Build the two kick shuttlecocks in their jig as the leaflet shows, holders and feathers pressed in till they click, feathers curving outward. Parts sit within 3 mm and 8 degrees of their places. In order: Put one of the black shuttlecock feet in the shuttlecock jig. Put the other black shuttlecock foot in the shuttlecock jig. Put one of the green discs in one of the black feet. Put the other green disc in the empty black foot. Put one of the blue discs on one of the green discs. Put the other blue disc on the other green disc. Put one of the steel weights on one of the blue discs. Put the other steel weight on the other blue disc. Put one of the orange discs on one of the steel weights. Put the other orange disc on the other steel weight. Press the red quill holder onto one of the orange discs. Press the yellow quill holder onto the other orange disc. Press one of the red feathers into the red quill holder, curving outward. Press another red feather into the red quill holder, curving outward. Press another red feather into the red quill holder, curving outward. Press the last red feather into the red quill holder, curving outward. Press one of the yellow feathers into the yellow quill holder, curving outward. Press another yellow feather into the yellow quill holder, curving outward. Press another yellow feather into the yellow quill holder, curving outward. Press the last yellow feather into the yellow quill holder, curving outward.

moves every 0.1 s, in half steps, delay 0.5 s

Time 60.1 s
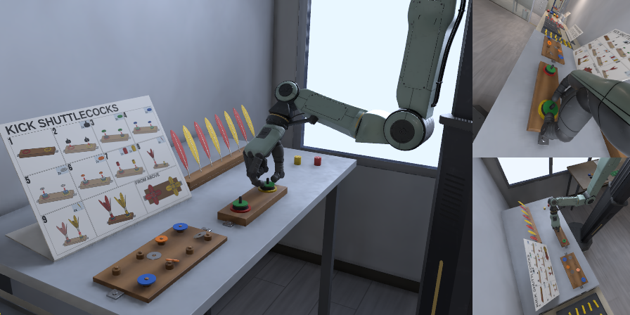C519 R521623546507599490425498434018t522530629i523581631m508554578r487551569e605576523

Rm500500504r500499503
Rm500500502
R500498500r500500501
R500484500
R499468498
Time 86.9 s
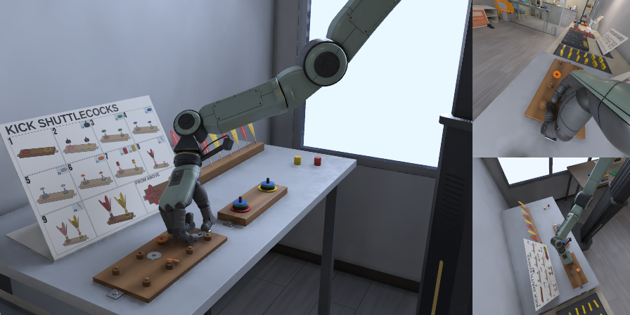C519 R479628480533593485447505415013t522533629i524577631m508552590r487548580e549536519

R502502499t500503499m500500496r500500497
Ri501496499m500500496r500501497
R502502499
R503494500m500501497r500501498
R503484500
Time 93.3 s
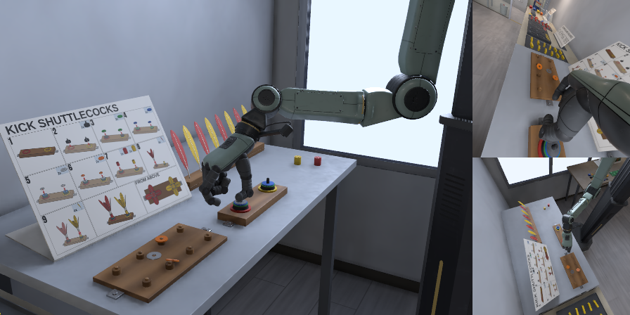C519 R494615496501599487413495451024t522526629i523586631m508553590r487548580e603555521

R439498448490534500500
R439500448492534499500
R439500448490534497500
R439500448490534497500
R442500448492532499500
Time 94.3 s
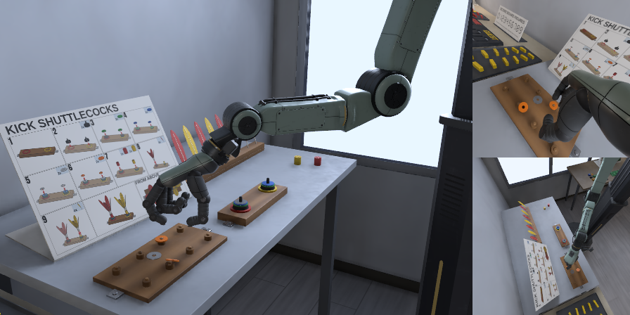C519 R467616468494595470401498514024t522526629i523586631m508553590r487548580e582551512

hold
hold
hold
R500518500
R500534500
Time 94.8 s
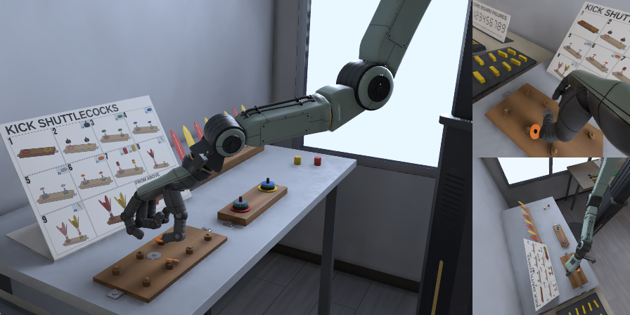C519 R457620460490594468405500531024t522526629i523586631m508553590r487548580e570547505

R500536500498500501500
R500532500
R501520502
Ri499502502
R504514499i499503503
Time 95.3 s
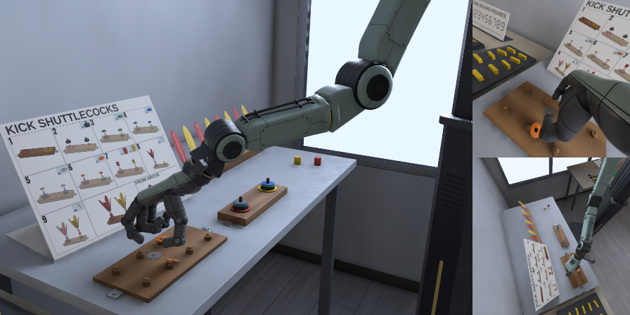C519 R457623460490594468405500531024t522526629i523586631m508553590r487548580e570546504

hold
Rt500502500i499501503
Rt500506500i500497503
Ri500497502
Ri500497502
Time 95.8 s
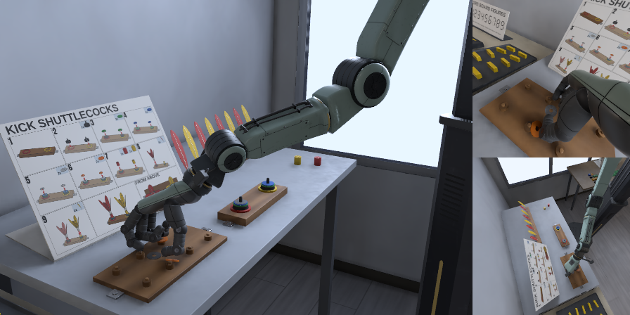C519 R456627460488594467405499531024t522526629i523584628m508553590r487548580e568545504

Rt500502500i500497502
R509514498t500502500i500497502
Rt500502500i500497502
Rt500503500i500497502
Ri500497502
Rt500503500i500497502
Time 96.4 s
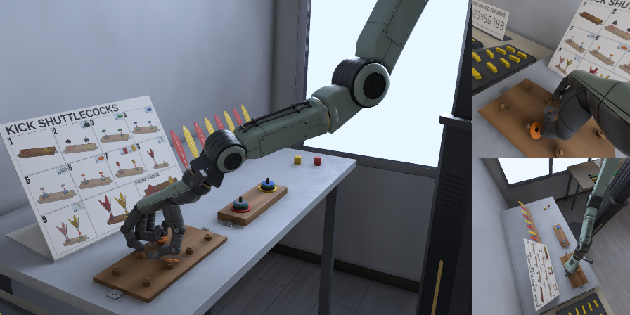C519 R456627460488593467405499531017t523531629i523582629m508553590r487548580e567545504

Ri500497502
Rt500503500i500497502
Ri500497502
Rt499502500i500497502
Rt499502499i500497501
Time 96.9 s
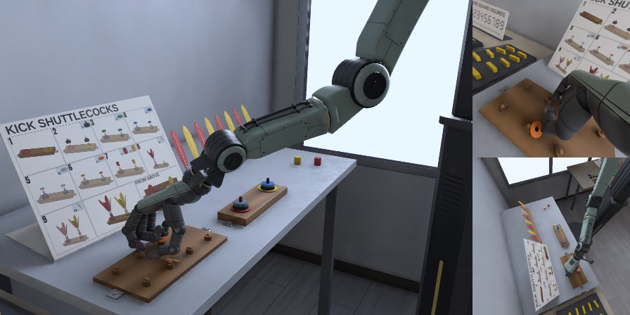C519 R456627460488594467405499531012t523535629i524578629m508553590r487548580e568545504

Rt500502499i500497501
Rt500502500i500497502
Rt500503500
Rt500503500i500497502
Rt500503500i500496501
Rt500503500
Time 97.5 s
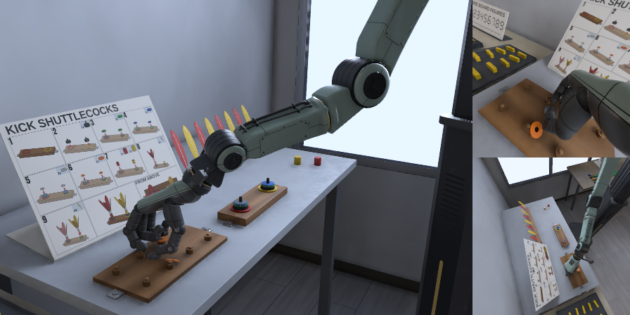C519 R456627460488593467405499531005t522540629i524574629m508553590r487548580e568545504

Rt500503500i500496501
Rt500503500
Rt500504500i500497502
Rt500504500i500497502
Rt500504500i500497502
R500506497t500500499i500501501
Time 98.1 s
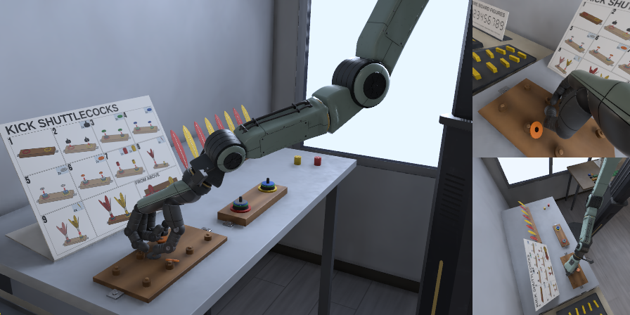C519 R456627460488593467405499531000t522544629i524570629m508553590r487548580e568545504

Rt500502498i500499499m500500498r500500498
R500506497502500499500i500498499m500499496r500500497
Rr500500496
Rm500500496r500500497
Rr500501497
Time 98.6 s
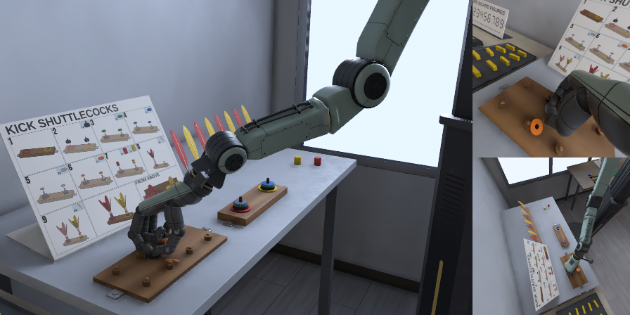C519 R457628460488594467405499531000t522549629i525565630m508553590r487548580e568545504

R497504500499494498500m500500497
R494504505500488500500
R492504509502480499500t500502500m500500499
R488504511502476499500
R486504515500474500500i500499500
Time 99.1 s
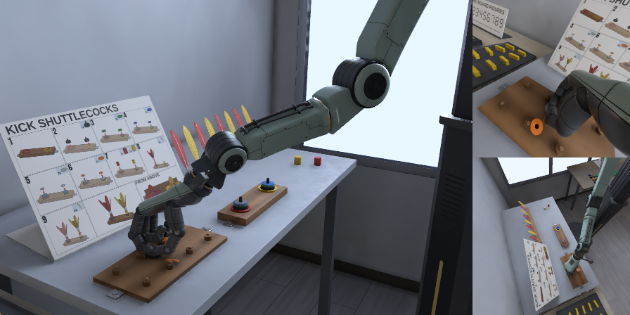C519 R457628460488594467405499532000t522549628i525565630m508552585r487548576e568545504

R489504516499474498500t500502499i500499500
R492504513500480500500t500503499i501498499m500500499r500500499
R494504509500486500500m500501498r500501497
R498504507500492500500t499502499i500499499r500501498
Rt499501500i499500500m500500498r500501498
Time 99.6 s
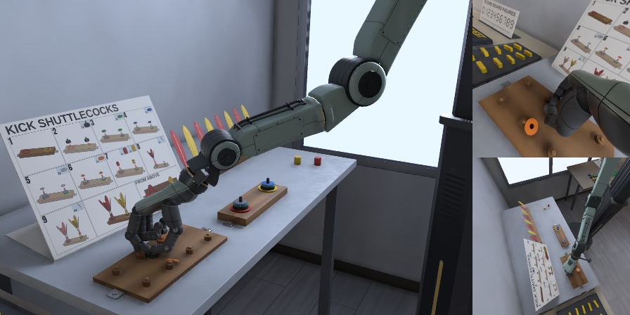C519 R455628462493594466402499519000t523549628i525564630m508552582r487549574e565544505

Rm500499500r500500501
Rt500501499i501499499m500500501
R503502500m500500501r500500501
R502490499500502500500t500495501i500504500m500500502r500499502
R502478496500504500500t499485502i498515501m500499506r500498505
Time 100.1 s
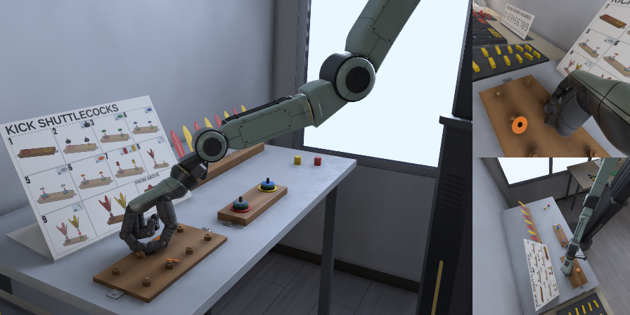C519 R453628464499594466400500503000t523549628i525565630m508553581r487550571e561543508

R502472496500506500500t499478501i497521501m499500507r500499506
R502476499500510500500t500482501m499500506r500499505
R499486498t500489501r500500503
Rt500497500
Rt500500499
Ri500499500
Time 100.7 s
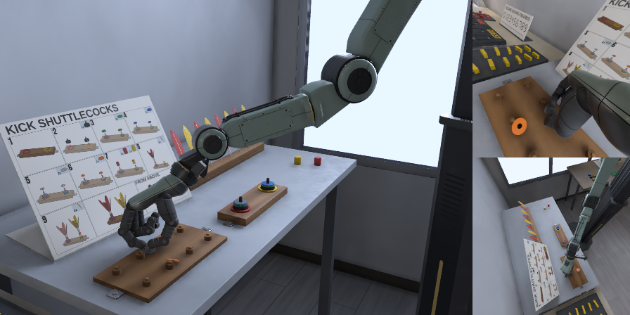C519 R453626464498594466400500504000t523544629i525571630m508552583r487549574e563544508

hold
hold
hold
hold
hold
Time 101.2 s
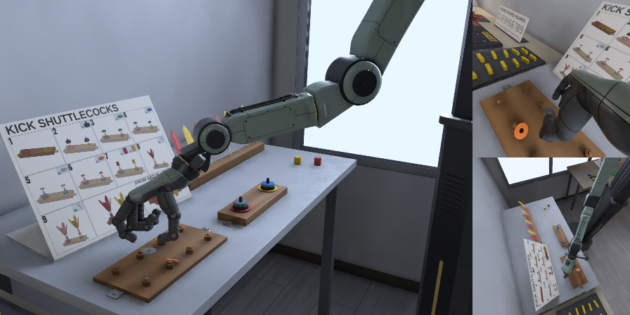C519 R453623464497594466400500509025t522526629i523587631m507552589r487549580e565545508

R501512502
R504522502
R503526500
R500524500500500497500
R500514500
hold
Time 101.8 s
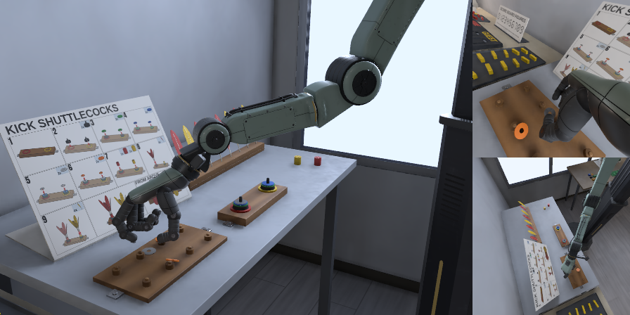C519 R453623464497594466400500509024t522526629i523586631m507552589r487549580e565544508

Ri499501500
Ri499502500
Ri499502501
R501504502500500503500
R500504503499500506500
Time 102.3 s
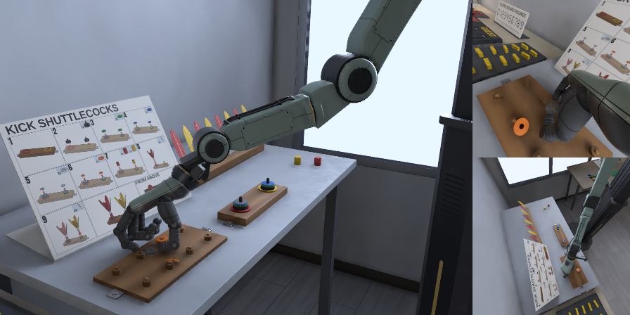C519 R454629464498594466400501509023t522526629i523585630m507552589r487549580e562543507

R500504503501502504500
hold
hold
Rt499501500i500499500
Rt499505500i501495500
hold
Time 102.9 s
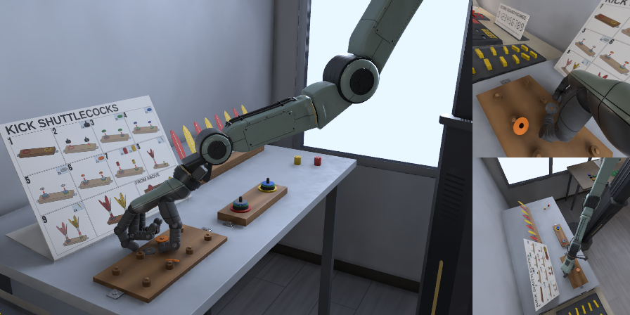C519 R454628464495594466400498509024t523526628i522587630m507552589r487549580e563544507

Ri501495500
R500504497i500495500
Rt499502501i500495500
Rt499502501i500495500
Rt500503501i501495500
Rt500504500i501495500
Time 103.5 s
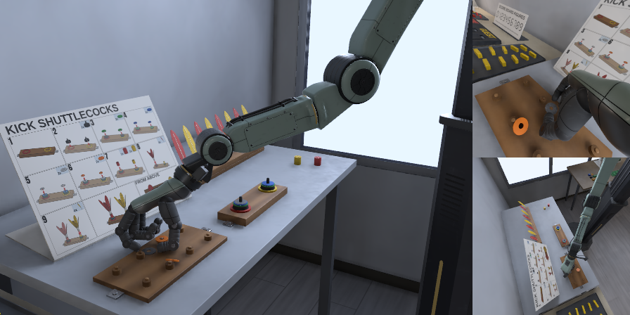C519 R454629464495594466400498510018t523529628i523582630m507552589r487549580e563544507

Ri500498500
Rt500502499i500498498m500500499r500500499
R500506500t500503499i501496498m501500496r500500496
Ri501495498
Rt499502499m500500496r500500496
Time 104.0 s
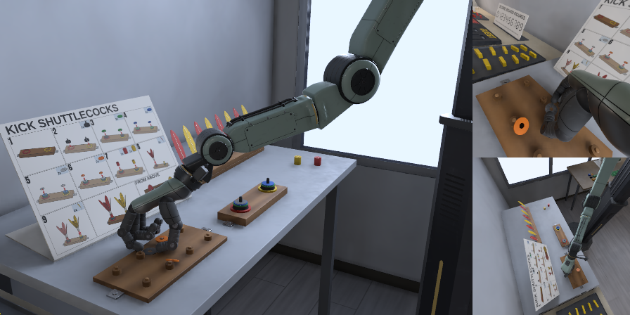C519 R454628464495594466400498509013t523532629i524575631m507552589r487549580e563544507

Rm500500496r500500497
Rm500500496r500500497
Rm500500496r500501497
R500504500
R500496500m500501497r500501497
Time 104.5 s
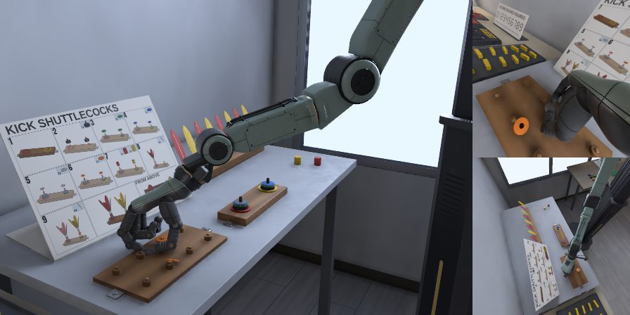C519 R454628464495594466400498509012t523533629i524576631m508552585r487549576e563544507

R500486500
R501470504500498500500t499501499i500495498r500501498
R508458514500496500500t499500499i500496498m500500501r500500501
R525466541500494500500m500500502r500500502
R542478566500490500500m500499503r500500503
